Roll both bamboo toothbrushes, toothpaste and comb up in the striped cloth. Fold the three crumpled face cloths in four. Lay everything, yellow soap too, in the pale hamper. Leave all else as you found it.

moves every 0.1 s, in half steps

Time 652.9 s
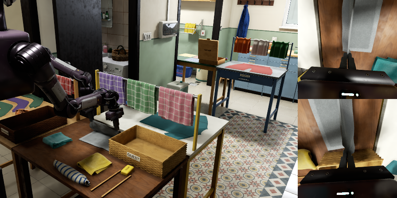C520 R452687615513599499559493581002e400621541 L408686646509599511442514420003e339577634

R490508481498500499500 L486510476
R490510478497500498500 L486510476499498502500
R490510478 L485508478
R489510480499500497500 L485510478498498499500
R487516479498500496500 L484516477497498501500
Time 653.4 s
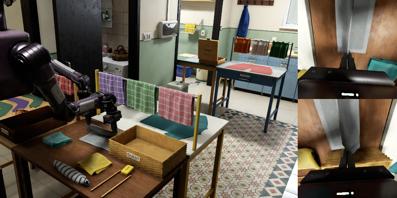C520 R450690610515599497558494581002e398624536 L405690640508599510443513419003e337579634

R485520478498500496500 L483522474
R486524476498500496500 L482524471499498502500
R489524475498500496500 L484524472
R490524478 L485526475498498499500
R489526482498500499500 L485526478498498499500
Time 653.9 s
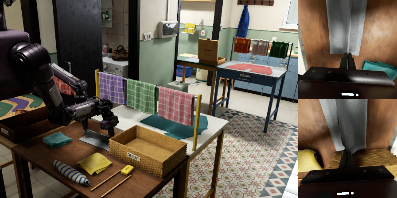C520 R447697604517598495558494581002e396627531 L401697632507599509444511418003e336584633

R489528482 L486528480500498500500e507514488
R491526483 L488526481500498500500
R492524486 L491522483500498500500
R493520489 L491520488
R493518489 L493518489
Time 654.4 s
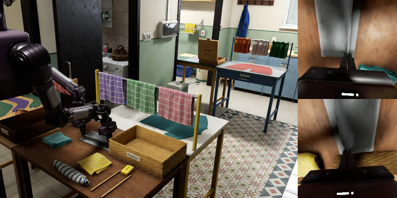C520 R445704600518598494558494581002e393627530 L398704628506599508445510417003e337587631

R494518490 L494518490
R495518493 L493520492500498500500
R495516493 L493518492
R496510495
L497502498
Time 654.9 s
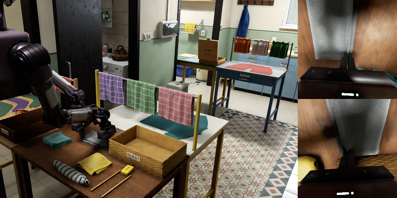C520 R444709599518598494558494581002e391628529 L398709626506599509446511417003e337591629

hold
hold
R499500497500500500525 L498498499500500500525
hold
hold
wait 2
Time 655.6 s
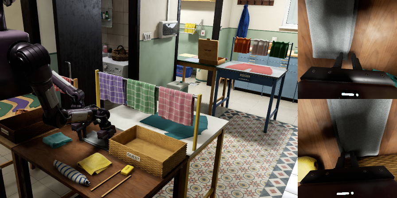C520 R444709599518598495558494581024e391628529 L397709626506599508446510417028e337591629

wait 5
L500500500
hold
hold
L498498499
hold
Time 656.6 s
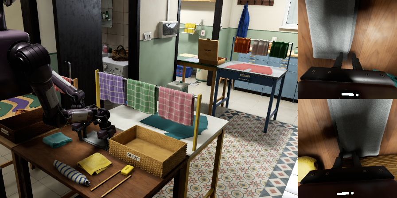C520 R444709599518598494558494581027e391628529 L398709626506599509446510417028e337591629

R498496499 L498496499
R496484500 L498484499
R494470499 L498470496
R494464499e501500498 L495466497
R493464500503500499503 L496464495501500498503
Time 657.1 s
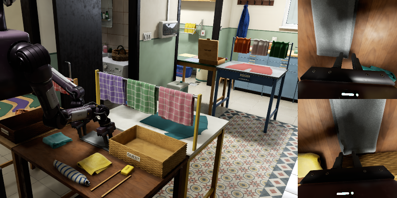C520 R443703599518598495558494581027e392628528 L398703626506599509446511417028e336588632

R489468503510498499500 L492464498501496498500
R489474503515496497505 L489464498500492500505
R490474506518494497500 L488464497498490499500
R490474506521494496504 L488464497498490499506
R490474506521496496500 L487466499498490499500e489480515
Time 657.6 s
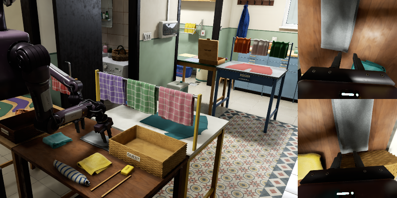C520 R440696600520597512554479581036e384630521 L395693626507599509453511413036e331583637

R491476504518496497500 L487468499498490499500
R495484501511496497500 L491480499500494500500
hold
hold
hold
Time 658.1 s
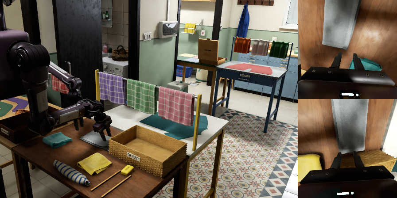C520 R440693601521596519552473581036e379631518 L394690626507599509456511411036e329580639

L499498497
hold
R497498498
L498498496
hold
hold
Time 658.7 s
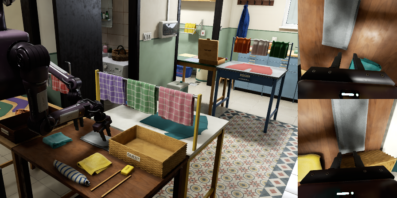C520 R439693601521596518552473581036e379631518 L394690625507599509456511411036e329580639

hold
R500498500
R501496503503500499500
R504492509504502500500e509502501
R505490515506502501500e519504495
R508486518507500500500e524502491
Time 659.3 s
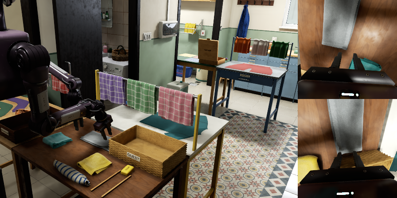C520 R441692604521595522553470579036e381631517 L393690625507599508456511411036e329580639

R504484521507500500500e528502488
R502484520509500501500e533502487
R498484515508500502500e535500483
R491486508505502503500e537498484
R487490502502502504500e537498484
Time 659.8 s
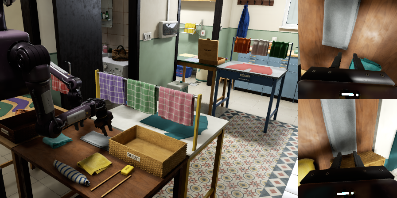C520 R440688608520594527554466577036e390631511 L394690625507599509456511411036e329580639

R486494492500500504500e537496484
R486496485497500505500e534496485
R486498480497502505500e530496488
R487498479495502504500e527494490
R490500478496502502500e522494494
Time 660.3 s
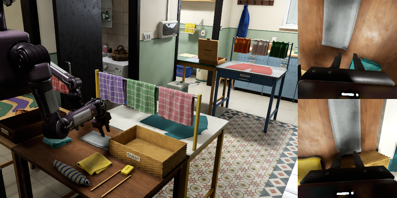C520 R437687604517596524556471577036e399630506 L394690625507599509456511411036e329580639

R492500482496502502500e515496497
R494500487
hold
hold
R498500499498500499500
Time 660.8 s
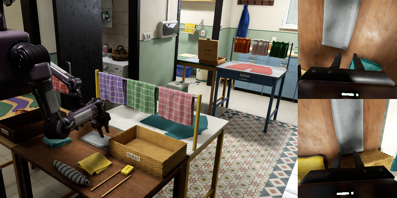C520 R436688602517596522557472578036e400630505 L394690625507599509456511411036e329580639

hold
hold
R498498499e518496506
Re536490505
Re547486507
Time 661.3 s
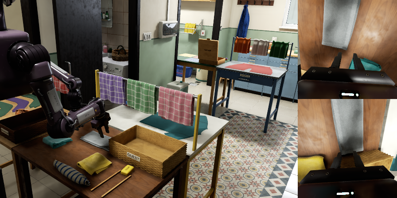C520 R436688602517596521557473578036e405628505 L394690625507599509456511411036e329580639

Re552482507
Re555480509
R497498501e556476512
Re557472513
R497498501502500501500e557468513
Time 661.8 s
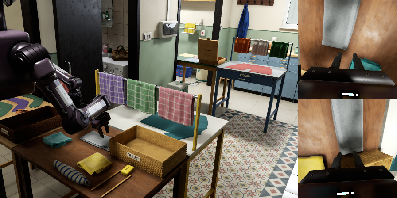C520 R436688602517596522557472578036e420622506 L394690625507599509456511411036e329580639

R498498499e556464514
Re556460519
Re554458522
Re550456522
Re546454524
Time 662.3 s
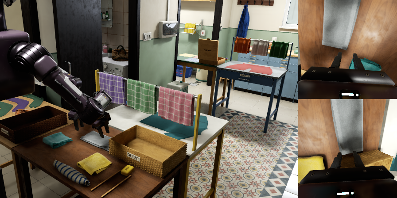C520 R437688602517596522557472577036e435611510 L394690625507599509456511411036e329580639

Re542452527
R496498500e538452529
Re535452532
Re530452531
Re527450534
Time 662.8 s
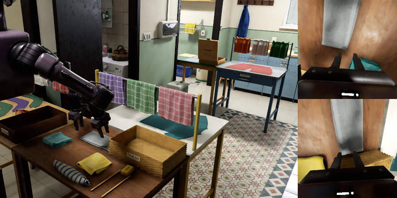C520 R436688602517596522557472577036e445598516 L394690625507599509456511411036e329580639

Re523450536
Re520450537
R497498498e511466529
hold
hold
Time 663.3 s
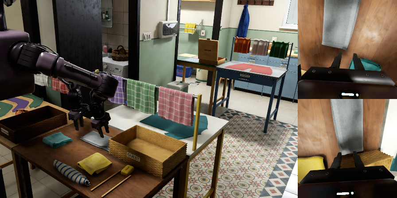C520 R436688602517596522557472577036e450587523 L394690625507599509456511411036e329580639

hold
R488490497497508505500 L502488508498512499500
R476482498495516509503 L507480520497524501503
R469480501494520510500 L508476526497530501500
R468480500494520510500 L508476523497530501500
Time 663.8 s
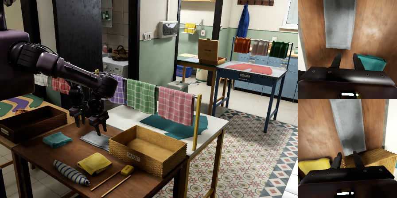C520 R432684601513598517568479571036e449588525 L396686629507600505440509420039e329577640

R470478499494520510500 L509476521497530501500
R470480499494520510500 L510476519497530501500
R471480497494520510500 L510476522496530500500
R471480497493520512500 L509476521496530500503
R470480499493520512500 L508476523497528501500e515476497
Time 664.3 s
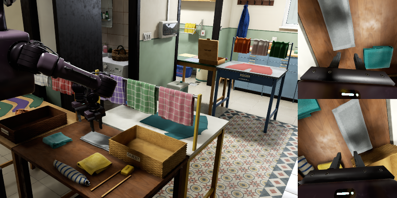C520 R424679601505599509582491557039e447589528 L399680636508600500420506440042e330571642

R469480501494520510503 L509478521497528501500
R469478510498526508500 L511476518497532501500
R465478517501530505500e493492528 L510476515496532502500
R465476521502532504500e494482534 L509476512496532502500
R464474523502532504500e493480535 L509474512496532502500
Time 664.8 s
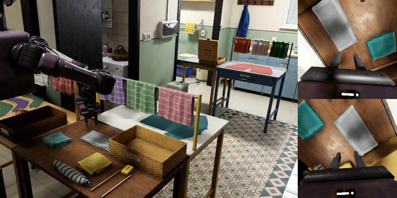C520 R415673605501600508594497533042e446588534 L402673641505600494406503467042e334565640

R464476523502532504500e493480535 L508476514496532502500
R464478523502532504500e492482534 L509476512496532502500
R464476523502532504500e492480534 L509476512496532502500
R465476521502532504500e490478533 L509476512496532502500
R468478523502532504500e486480536 L505480507497532501500
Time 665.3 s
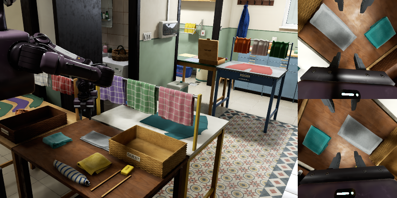C520 R406667612500599510600500502042e444582543 L405667645500599490400500498042e340560636

R473482523502532501500e484478539 L502482504498530499500
R474484524500530500500e480478542 L501484503498530499500
R473484526502530501500e480476539 L500484504500530500500e517502487
R474484524502530501500e478474538 L501484503500530500500e516504488
R476484525501530498500e475476539 L498484499499530502500e518504485
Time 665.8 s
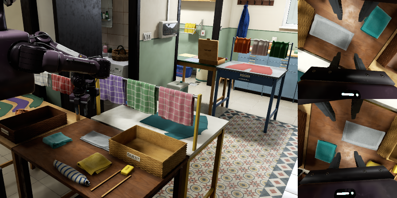C520 R399663620503599511596500473042e439575553 L406663646497599489404500527042e343558634

R476484525501530498500e473476538 L499484502499530502500e519506483
R475484523502528501500e475486532 L499484502498528499500
R485490514502518501500 L498490499500518500500
hold
L498498496500500500500
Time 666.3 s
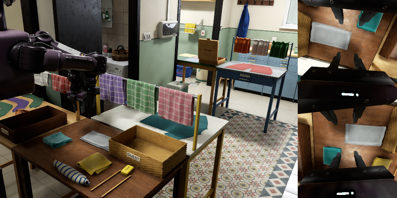C520 R396661624505599511590500457042e434572560 L407661647495599489410500543042e345557632

R500498496 L497498498
hold
L497500498e506518494
Le507524495
Le503528495
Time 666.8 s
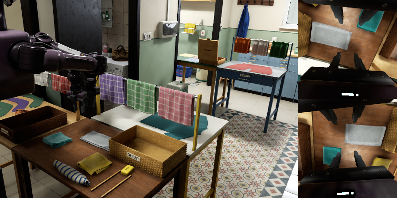C520 R396661624505599511590501457042e435572559 L407661647495599489410500543042e345559633

hold
hold
hold
hold
B501499497
B506494484
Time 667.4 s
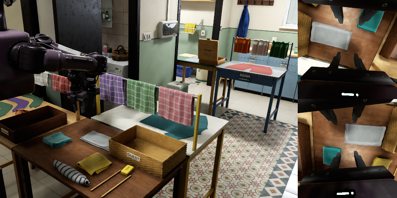C520 R396661624505599511590501457042e435572559 L407661647495599489410500543042e345561633

B513486467
B517481456
B517481456
B513486467
B505493485
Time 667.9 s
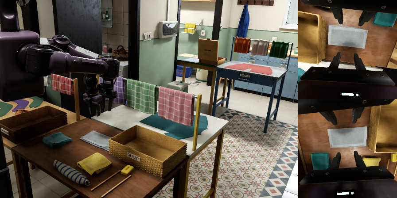C520 R423661613505599510583501445042e450572544 L437662634492599490417499555042e371561630

hold
hold
hold
hold
hold
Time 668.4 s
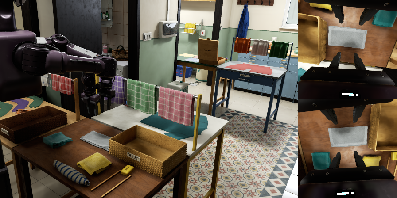C520 R419660614507599510583500445042e449572544 L433660635494599490417501555042e371561630

hold
hold
hold
hold
R496498500
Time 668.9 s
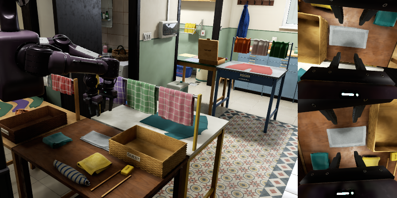C520 R421661613506599510583501445042e450572543 L435661634493599490417500555042e371561630

R500506500e499508502 L497506498e508514491
R501520498e499522502 L500520496e508526491
R502532497e499534502 L499532497e508538491
R499542497e497542501 L498542499e508548491
R497552498e496548502 L497550498e509554489
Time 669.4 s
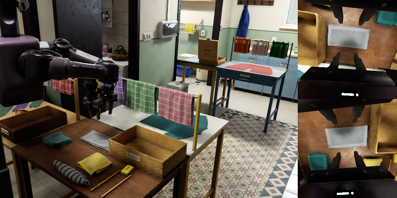C520 R421668613506599510583501444042e450579544 L435668634493599490417500556042e372568629

R497550498e496548502 L495548497e508554491
R498540499e499544502 L495540497e504548493
R498540499e499544502 L497540498e504546493
R499542497e499544502 L497542498e507548492
R499542497e499544502 L497542498e507550492
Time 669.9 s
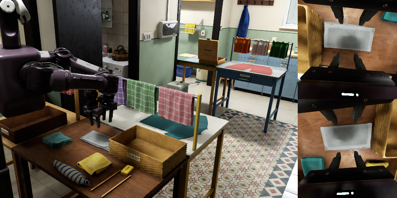C520 R421681613506599510583501445042e450592544 L435681634493599490417500556042e372581629

R498542499e499546502 L497542498e505550491
R498542499e498546503 L497540498e505548491
R498540499e499544502 L497540498e504546493
R498534499e499540502 L497534498e503544495
R498522496e499530502 L497522498e502534497
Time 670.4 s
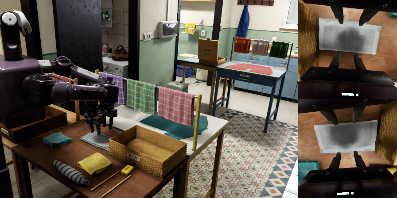C520 R421693613506599510583501445042e450604544 L435693634493599490417500555042e372593629

R499508497 L497508498
hold
hold
hold
hold
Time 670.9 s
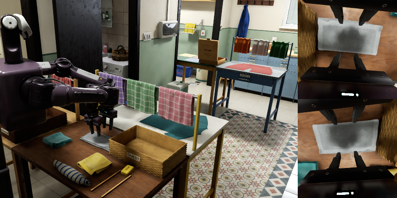C520 R421694613506599510583501445042e450605544 L435694634493599490417500555042e372594629

R497522498 L493522496
R494544499 L491544495
R492552498500502500500 L490552494500502500500
R495548497 L491546495
R495534497 L493532496
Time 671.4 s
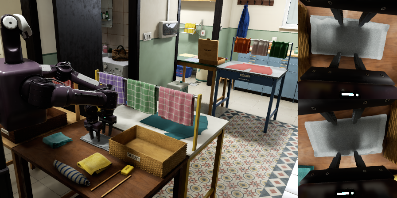C520 R420703613506599510583500444042e448611544 L434703633493599489417500556042e372601627

R498520499 L495518497
R498514499 L497512498
R499510497 L497510498
R499506497 L497506498
hold
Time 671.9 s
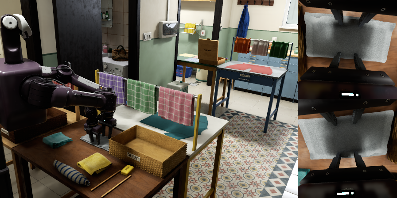C520 R420709613506599510583501444042e447613544 L434709633493599490417500556042e373604626

R498498499
hold
hold
R498502499 L497500498
R498504499 L497504498
R498506499 L495506497
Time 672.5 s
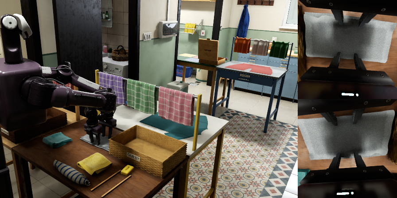C520 R420709613506599510583501444042e446613544 L434709633493599490417500556042e373604625

R500506500 L495506497
R500506500 L495506497
hold
L495506497
R498506499500500500494 L495506497500500500495
L495506497
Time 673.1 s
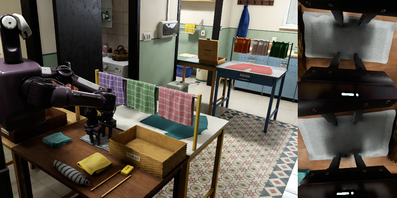C520 R420710613506599510583500444042e446614545 L434709633493599490417500556042e373604625

R500506500
hold
hold
R499508497 L495508497
R499506497500502500496 L495508497500500500495
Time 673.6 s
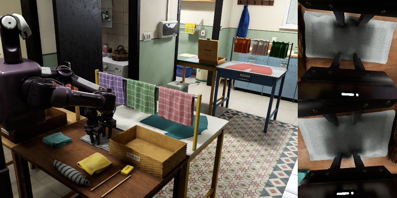C520 R420710613506599510583501444033e446614545 L434710633494599490417500556033e373605625

L495506497
R499508497498500499494 L495506497499500502494
hold
R499508497500500500495 L496506495500502500495
hold
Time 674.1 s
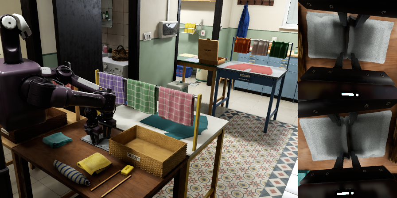C520 R420710613507599510583500444023e446614545 L434710633493599490418500557023e374605625

R499506497500500500495 L497506498500500500495
hold
R499508497500500500494 L495506497500500500494
hold
R500508496498500499495 L495506497500500500496
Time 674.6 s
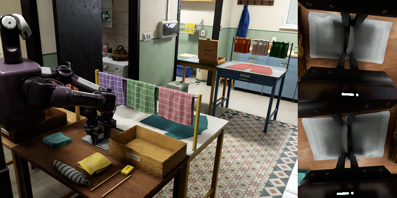C520 R420709613507599511583500444012e446614545 L434710633493599490418500557011e373604625

hold
R500508496497500501494 L495506497500500500497
R500506496
R500508496500500500500
hold
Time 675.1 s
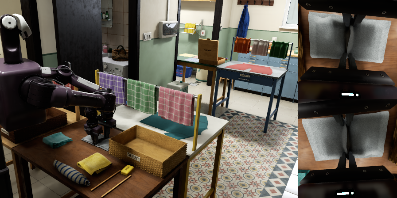C520 R420709613507599510583500444008e446614545 L434710633494599491417500556007e373604625

hold
R499506497
hold
hold
R500508496
hold
hold
hold
hold
R500506496
hold
R499508497
hold
hold
hold
R500506496
hold
hold
hold
R499508497
hold
hold
R499506497
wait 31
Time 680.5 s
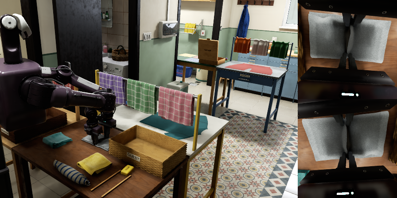C520 R420709613507599510583500444008e446614545 L434710633494599491417500556007e373604625

R500486496 L497486498497500501500
R500466496500502500500 L497464498
R498454499 L497452498
R497448498498502499500 L495446497500502500500
R498448496498498499500 L495446497500500500500
